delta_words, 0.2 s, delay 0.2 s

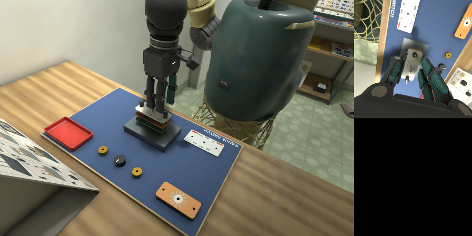R -11 341 464, 0 100 0, -52 0 -85, 38. Camera 1291, 6 65 76, 100 -10 0

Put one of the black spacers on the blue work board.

R right 1 down 32 near 1 tipaway 0 close 15
